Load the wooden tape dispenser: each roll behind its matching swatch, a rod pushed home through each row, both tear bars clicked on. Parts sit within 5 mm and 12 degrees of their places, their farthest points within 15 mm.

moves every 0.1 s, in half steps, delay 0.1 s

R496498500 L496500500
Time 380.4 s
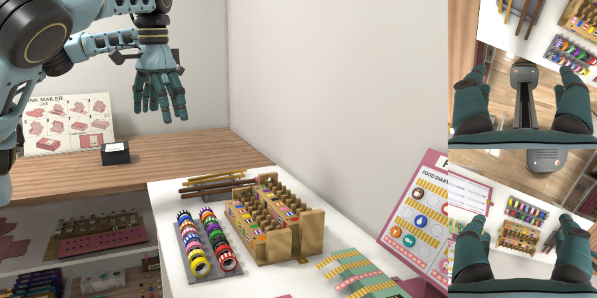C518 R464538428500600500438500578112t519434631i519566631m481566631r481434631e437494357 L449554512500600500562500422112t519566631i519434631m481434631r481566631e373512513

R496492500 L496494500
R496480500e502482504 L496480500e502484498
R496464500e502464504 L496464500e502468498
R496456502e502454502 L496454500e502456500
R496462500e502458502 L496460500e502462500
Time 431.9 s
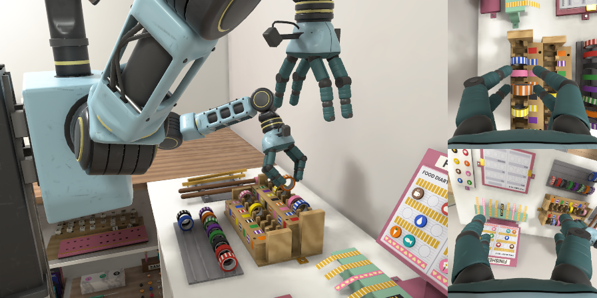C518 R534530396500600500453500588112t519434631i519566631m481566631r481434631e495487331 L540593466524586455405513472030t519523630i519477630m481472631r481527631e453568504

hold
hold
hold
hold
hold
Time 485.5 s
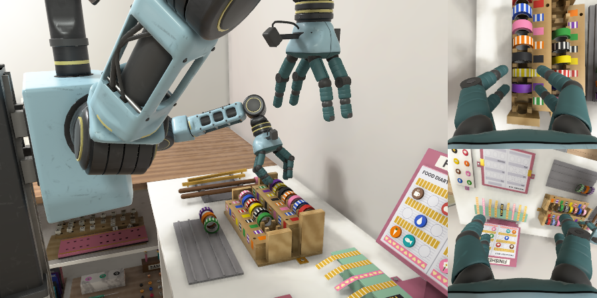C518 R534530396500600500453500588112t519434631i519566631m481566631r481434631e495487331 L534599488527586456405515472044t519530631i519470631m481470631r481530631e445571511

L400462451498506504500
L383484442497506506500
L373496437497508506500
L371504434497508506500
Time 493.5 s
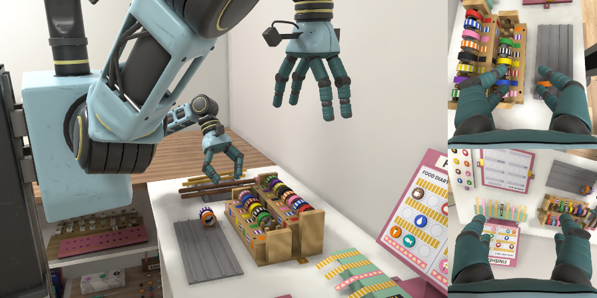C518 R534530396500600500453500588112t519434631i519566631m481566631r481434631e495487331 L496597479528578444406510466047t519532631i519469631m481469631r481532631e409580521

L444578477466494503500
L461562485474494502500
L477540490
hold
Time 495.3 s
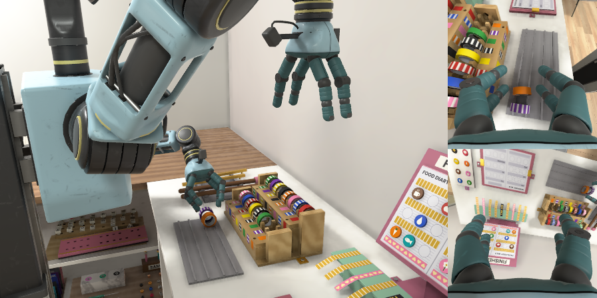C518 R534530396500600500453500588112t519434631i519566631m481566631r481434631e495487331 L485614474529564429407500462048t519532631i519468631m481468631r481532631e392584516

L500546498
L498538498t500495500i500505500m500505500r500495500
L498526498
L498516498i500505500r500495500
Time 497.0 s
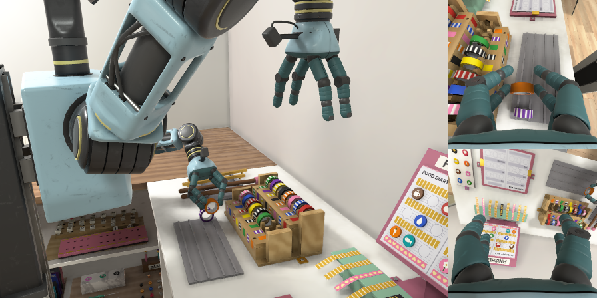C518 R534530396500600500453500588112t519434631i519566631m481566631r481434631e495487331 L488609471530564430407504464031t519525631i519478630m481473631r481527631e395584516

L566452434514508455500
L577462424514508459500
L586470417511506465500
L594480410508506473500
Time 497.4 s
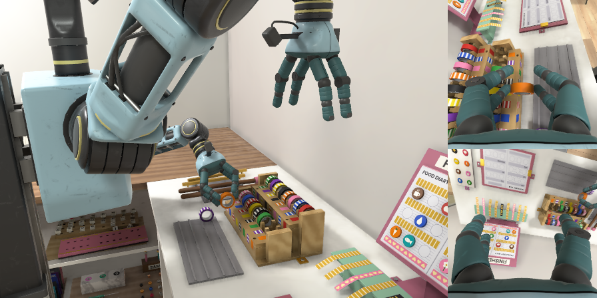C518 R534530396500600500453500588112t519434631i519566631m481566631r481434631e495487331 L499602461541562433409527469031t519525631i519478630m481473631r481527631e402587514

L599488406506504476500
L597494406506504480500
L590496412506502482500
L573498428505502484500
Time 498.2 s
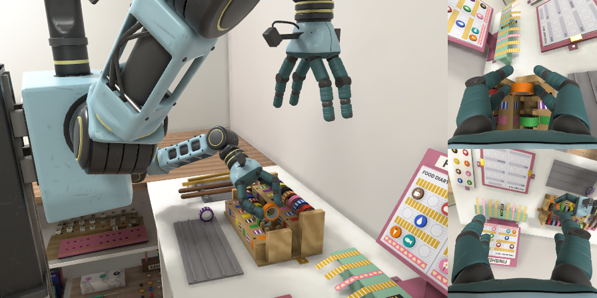C518 R534530396500600500453500588112t519434631i519566631m481566631r481434631e495487331 L523599439549557434414545475031t519525631i519478630m481473631r481527631e427592500

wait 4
L498500502
L496500504
hold
hold
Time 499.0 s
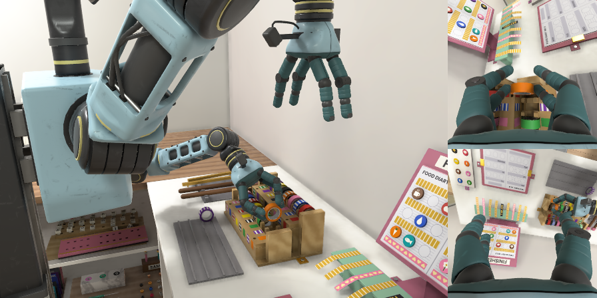C518 R534530396500600500453500588112t519434631i519566631m481566631r481434631e495487331 L523600438550557435414545475031t519525631i519478630m481473631r481527631e428592499

hold
hold
L500514502
L500532502
L500548502
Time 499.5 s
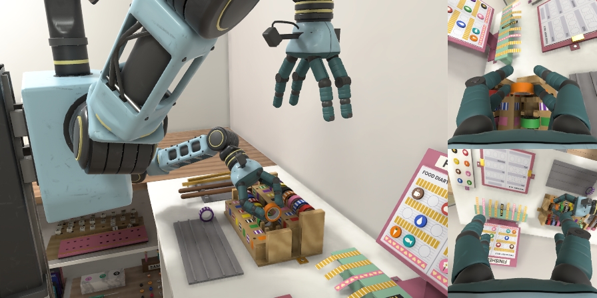C518 R534530396500600500453500588112t519434631i519566631m481566631r481434631e495487331 L523600439550557435414545475031t519525631i519478630m481473631r481527631e427592500

L498556502
L498552502
L498542502
L498526502t500501500i500498500m500503499r500497499
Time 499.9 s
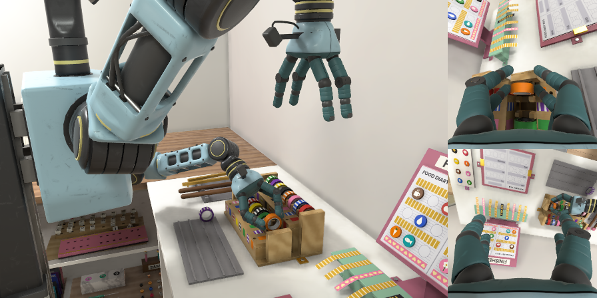C518 R534530396500600500453500588112t519434631i519566631m481566631r481434631e495487331 L524608439549557434414545475031t519525631i519478630m481473631r481527631e425593499

L498514500t500503500i500494501m500499500r500501500
Lt500505500i500492501m500497500r500503500
L496502500r500503500
Li500495500r500503500
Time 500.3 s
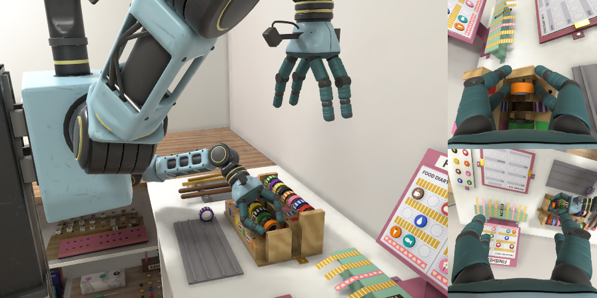C518 R534530396500600500453500588112t519434631i519566631m481566631r481434631e495487331 L524612439550557435414545475037t519527631i519474631m481472631r481528631e424594498

Lr500501500
Lr500501500
hold
L498496500
L496482500
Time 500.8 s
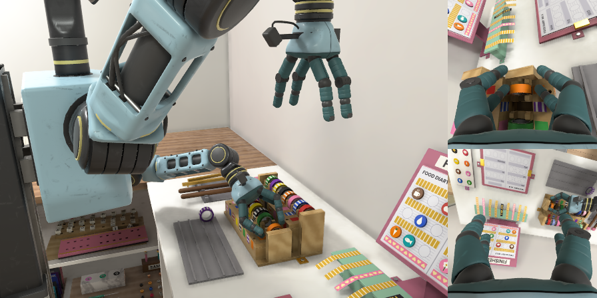C518 R534530396500600500453500588112t519434631i519566631m481566631r481434631e495487331 L523612439550557435414545475044t519530631i519470631m481470631r481530631e424594498

L492462501
L477438514502500502500
L459426533503500506500
L434438561505498512500
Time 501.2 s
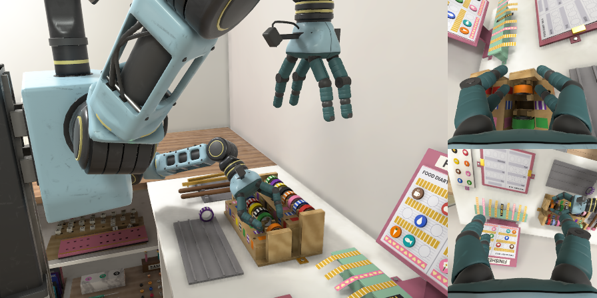C518 R534530396500600500453500588112t519434631i519566631m481566631r481434631e495487331 L522606440549558435414545475044t519530631i519469631m481470631r481530631e425593499

L416462585507498517500
L403484600508498521500
L398496606508500523500t500502500i500499500m500498500r500502500
L401508604510500527500
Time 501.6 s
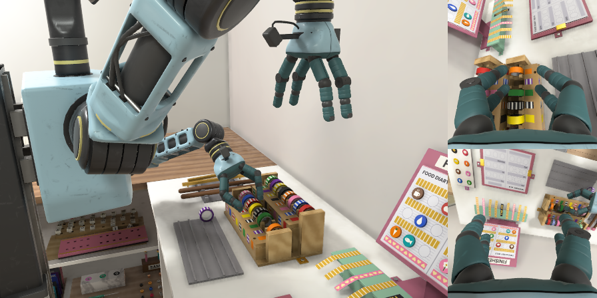C518 R534530396500600500453500588112t519434631i519566631m481566631r481434631e495487331 L510600452545564438411538475045t519530631i519469631m481470631r481530631e417590508

L407518600511500531500
L414530593515498537500i500499500
L422538586516498544500
L429544578516496546500e480474526
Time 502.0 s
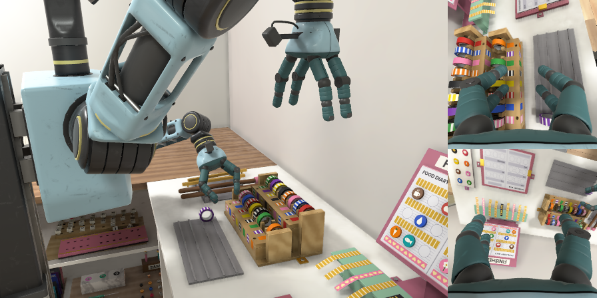C518 R534530396500600500453500588112t519434631i519566631m481566631r481434631e495487331 L495603468534574442406525476047t519532631i519469631m481468631r481532631e406584517

L436546571516496546500
L447540558515498537500
L460530543511498529500
L474518526
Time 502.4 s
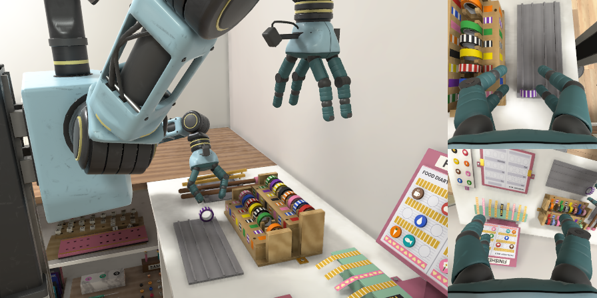C518 R534530396500600500453500588112t519434631i519566631m481566631r481434631e495487331 L485610479517584449403505476047t519532631i519468631m481468631r481532631e402581521

hold
L494504503502500504500
hold
L498500500
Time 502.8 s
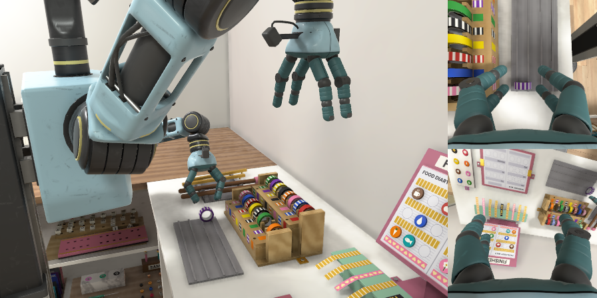C518 R534530396500600500453500588112t519434631i519566631m481566631r481434631e495487331 L483612481513586451403500475047t519532631i519468631m481468631r481532631e402579522

hold
L498500500
L498512500
L498528498
L496542498502500500500
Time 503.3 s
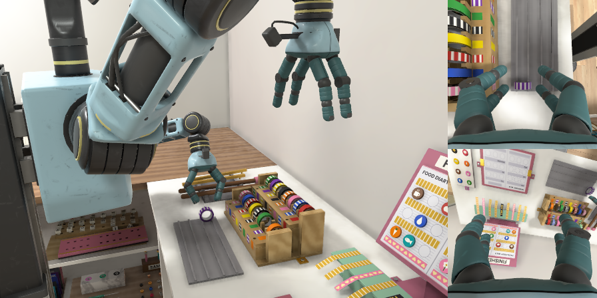C518 R534530396500600500453500588112t519434631i519566631m481566631r481434631e495487331 L483613481512586451403500475047t519532631i519468631m481468631r481532631e402580522

L496550498
L496548500
L498540500t500495500i500505500m500505500r500495500
L498528500
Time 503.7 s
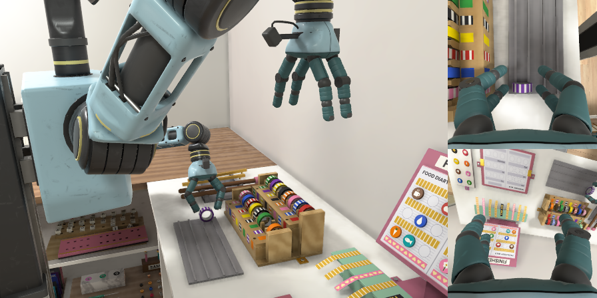C518 R534530396500600500453500588112t519434631i519566631m481566631r481434631e495487331 L483620481512587452403500475047t519532631i519468631m481468631r481532631e401581520

hold
Lt500496500i500505500m500505500r500495500
Lt500496500i500504500m500500501r500495500
Lt500499499i500503499m500504499r500496499
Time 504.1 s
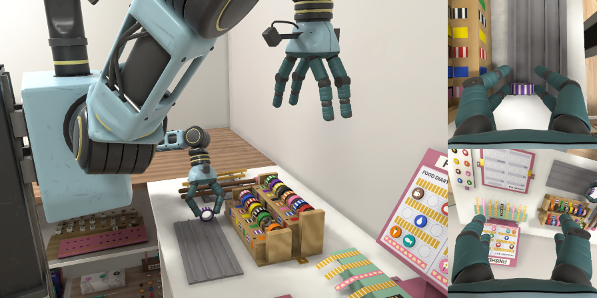C518 R534530396500600500453500588112t519434631i519566631m481566631r481434631e495487331 L483623481512587452403500475036t519526631i519474631m481473631r481527631e401582520

Lt500499500i500503499m500505499r500496499
Lr500496499
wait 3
L498500498
hold
L500500498
hold
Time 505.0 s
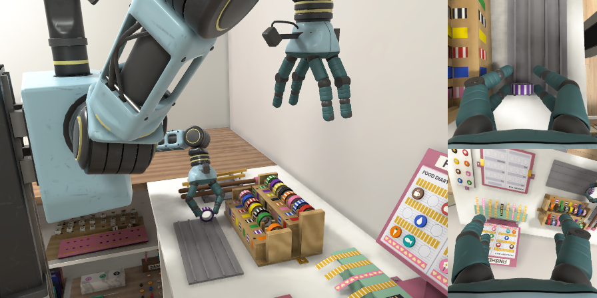C518 R534530396500600500453500588112t519434631i519566631m481566631r481434631e495487331 L483623481512587452403500475031t519524631i519477630m481473631r481527631e401582520

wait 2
L498484498
L500466498
L505436494500498498500
L511414487500498496500
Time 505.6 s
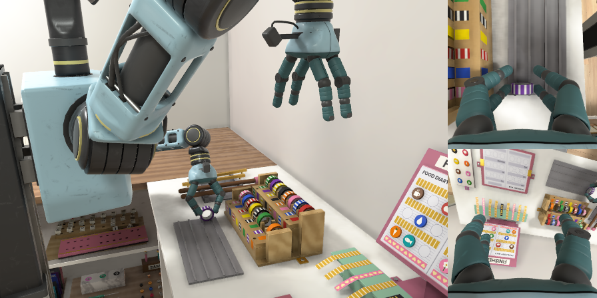C518 R534530396500600500453500588112t519434631i519566631m481566631r481434631e495487331 L483621481512587452403500475031t519524631i519477630m481473631r481527631e401581520

L527410470503498484500
L544418452509498471500
L562436435511498461500
L575450424512498457500
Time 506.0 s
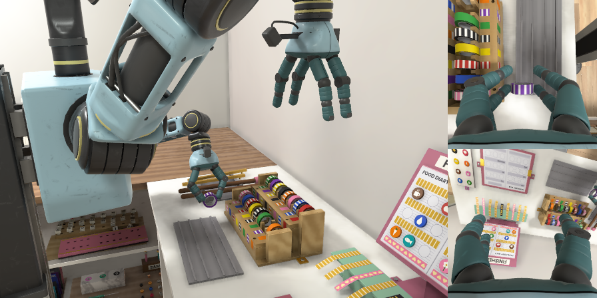C518 R534530396500600500453500588112t519434631i519566631m481566631r481434631e495487331 L487608477518587454404507474031t519524631i519477630m481473631r481527631e405580521

L584462417509498463500
L590472412507498470500
L597482406504498476500
L599490406504498480500
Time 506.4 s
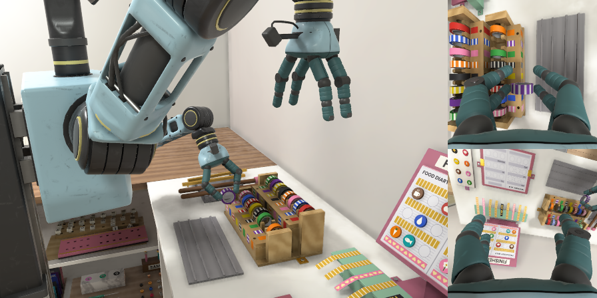C518 R534530396500600500453500588112t519434631i519566631m481566631r481434631e495487331 L500602465536584459407527474031t519524631i519477630m481473631r481527631e415584516

L594496408504498482500
L586498415503500484500
L568500430503500486500
L551500448503500488500
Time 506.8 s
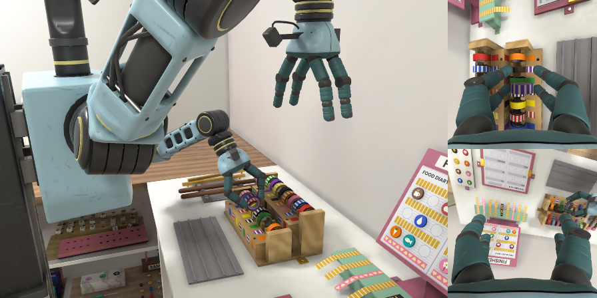C518 R534530396500600500453500588112t519434631i519566631m481566631r481434631e495487331 L515601451544581461410536474031t519524631i519477630m481473631r481527631e430586507

L531500471
hold
hold
L498500500
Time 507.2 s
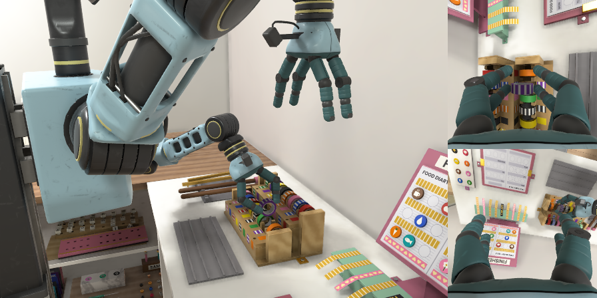C518 R534530396500600500453500588112t519434631i519566631m481566631r481434631e495487331 L522600445548580462412541475031t519524631i519477630m481473631r481527631e436586502

hold
hold
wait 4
L498514504
L497530506498498500500
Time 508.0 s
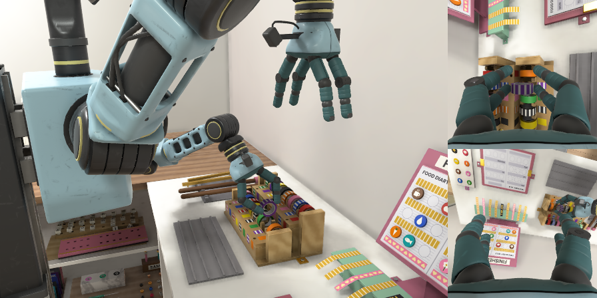C518 R534530396500600500453500588112t519434631i519566631m481566631r481434631e495487331 L522601445548579462412541475031t519524631i519477630m481473631r481527631e436586502

L497548506
L498554504
L498550502
L496540500
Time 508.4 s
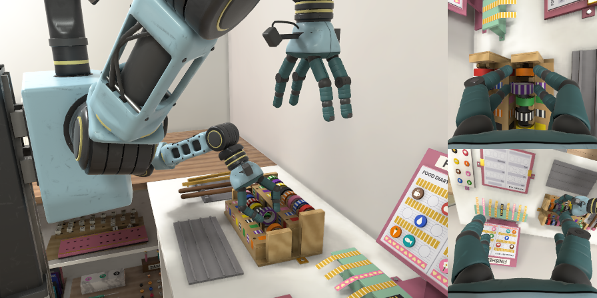C518 R534530396500600500453500588112t519434631i519566631m481566631r481434631e495487331 L522608445548579462412540474031t519524631i519477630m481473631r481527631e433588502

L496526500t500502500i500499501m500503500r500498500
L496516500t500504500i500495501m500499500r500501500
Lt500506500i500493501m500497500r500503500
Lr500503500
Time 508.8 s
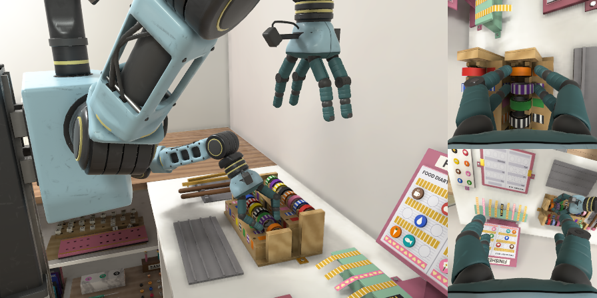C518 R534530396500600500453500588112t519434631i519566631m481566631r481434631e495487331 L522612445548579462413541474035t519527631i519475631m481472631r481528631e431589501

hold
hold
hold
Li500499500
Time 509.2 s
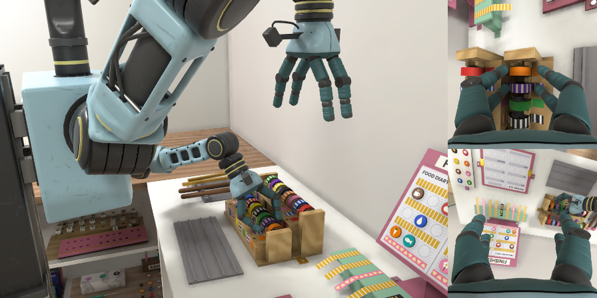C518 R534530396500600500453500588112t519434631i519566631m481566631r481434631e495487331 L522612445548579462413541474044t519530631i519471631m481470631r481530631e431590501

hold
L498496502
L496482500
L494464501t500496500i500505500m500505500r500495500
L489440511502504500500
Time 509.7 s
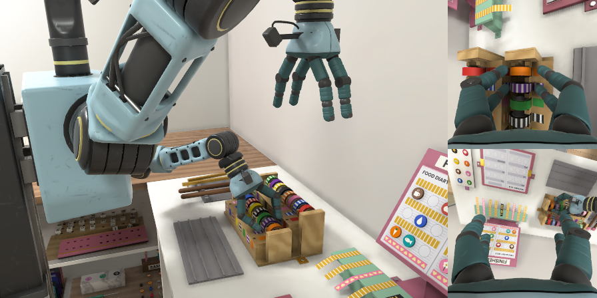C518 R534530396500600500453500588112t519434631i519566631m481566631r481434631e495487331 L522611445548579462413541473044t519530631i519470631m481470631r481530631e431589502

L484428527506510501500t500496500i500505500m500505500r500495500
L479438554512522503500t500496500i500505500m500505500r500495500
L477458580516532503500t500496500i500505500m500505500r500495500
L477480600520540504500t500496500
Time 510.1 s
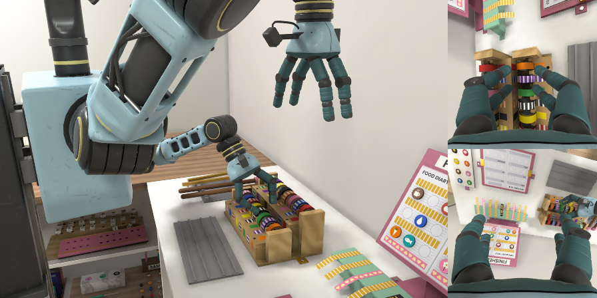C518 R534530396500600500453500588112t519434631i519566631m481566631r481434631e495487331 L520602450545581462411541481033t519525631i519476631m481476631r481524631e433586505

L476490610522544504500t500499500i500503499m500503499r500497499
L476494614522544504500t500497500i500505499m500506499r500495499
L474494614522546504500t500499500i500503499m500503499r500498499
L474496614522544504500t500498499i500504499m500504499r500496499
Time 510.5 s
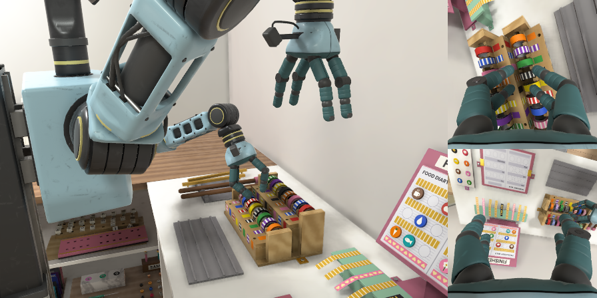C518 R534530396500600500453500588112t519434631i519566631m481566631r481434631e495487331 L516600467535586462409540506025t519522631i519481630m481480631r481520630e431580514

L474496612524544504500t500500501i500498501m500498501r500502501
L476496612524544504500t500500501
L476496612524544504500t500500501m500497501
L476496612524544506500
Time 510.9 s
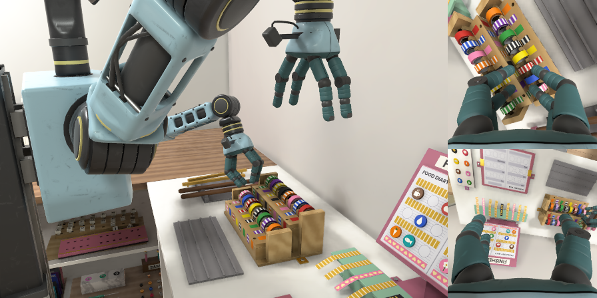C518 R534530396500600500453500588112t519434631i519566631m481566631r481434631e495487331 L512600484524591466413536533025t519521631i519480631m481480631r481520631e428574520

L474496612524544506500
L474496612524546504500
L474498610524546504500
L475506604524546504500
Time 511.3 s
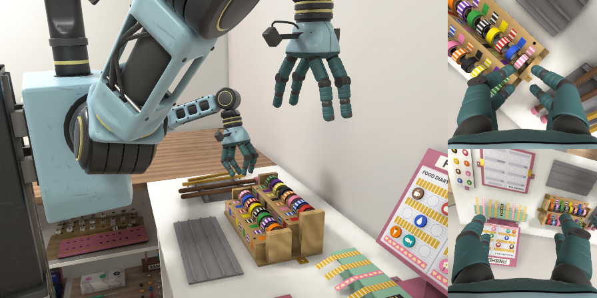C518 R534530396500600500453500588112t519434631i519566631m481566631r481434631e495487331 L508600502515595472423528557026t519521631i519480631m481479631r481521631e427568525

L478516594524544504500
L481528581524544504500
L484536567524544504500
L487544555524544504500
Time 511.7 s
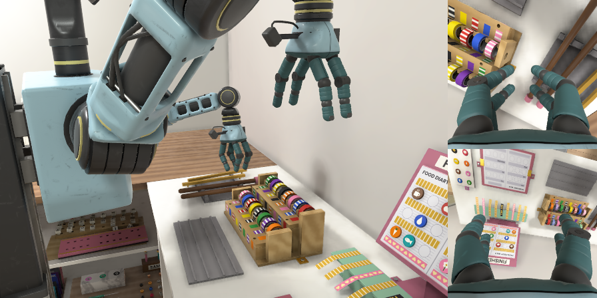C518 R534530396500600500453500588112t519434631i519566631m481566631r481434631e495487331 L505602517507598482439519577026t519521631i519480631m481479631r481521631e426564528

L488548549524544504500
L488552543522542504500
L489550539522540504500
L491542531518532504500
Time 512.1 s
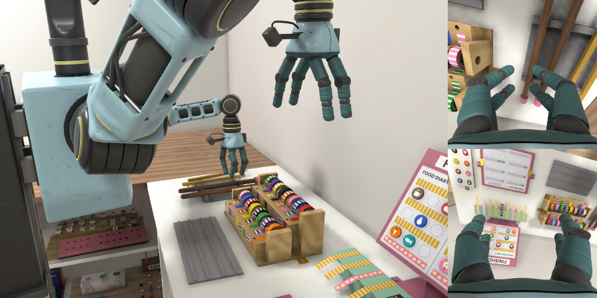C518 R534530396500600500453500588112t519434631i519566631m481566631r481434631e495487331 L503610525501600493458507591026t519521631i519480631m481479631r481521631e426563528

L492532523514524501500
L495518514508514501500
hold
hold
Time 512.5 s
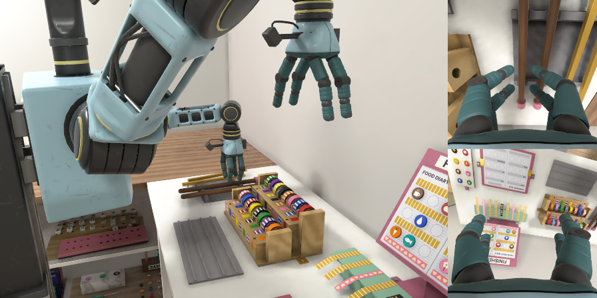C518 R534530396500600500453500588112t519434631i519566631m481566631r481434631e495487331 L502615529500600500471500596026t519521631i519480631m481479631r481521631e426564528

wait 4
L500498498
hold
hold
hold
L496514496
L496530496
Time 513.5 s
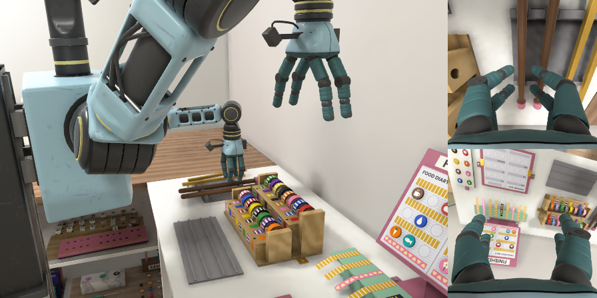C518 R534530396500600500453500588112t519434631i519566631m481566631r481434631e495487331 L503615529500600500471500596026t519521631i519480631m481479631r481521631e426564528

L495544493
L494548495500502498500
L496546498
L496540498t500494500i500506500m500505500r500495500
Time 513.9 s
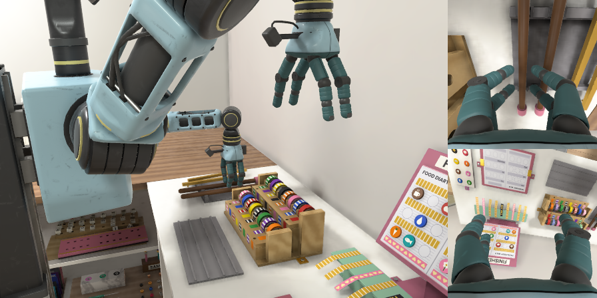C518 R534530396500600500453500588112t519434631i519566631m481566631r481434631e495487331 L502621529500600500471500596026t519521631i519480631m481479631r481521631e426566527

L498528498
Lt500494500m500505500r500495500
L498508500t500494500i500506500m500505500r500495500
Lt500499500i500506500m500505500r500495500
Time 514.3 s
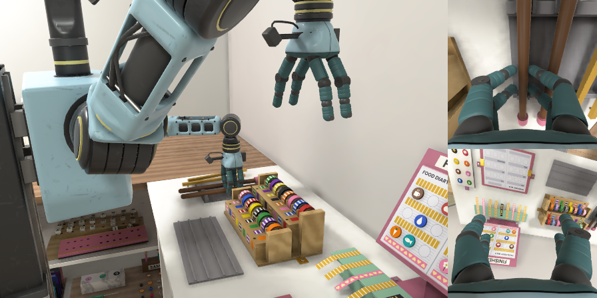C518 R534530396500600500453500588112t519434631i519566631m481566631r481434631e495487331 L502626529500600500472500596016t519516632i519484631m481483631r481517631e425567526

Li500503500m500505500r500499500
Lt500497499i500503499m500502499r500498499
Lt500491497i500509496m500508497r500490496
Lt500486494i500516492m500514493r500482492
L498496500t500484493i500520490m500519491r500479490
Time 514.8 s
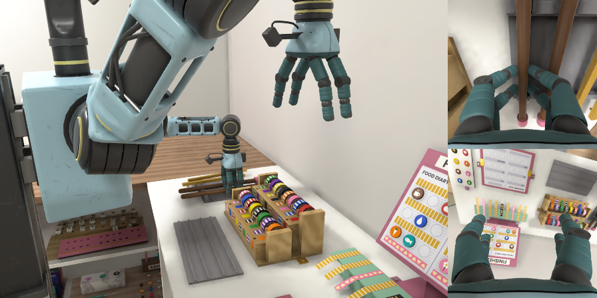C518 R534530396500600500453500588112t519434631i519566631m481566631r481434631e495487331 L502627529500600500472500596012t519514632i519487631m481487631r481515631e425567526

L496482498r500480491
L496464498500498500500t500486494
L496444504500494500500r500481492
L499436512500486500500
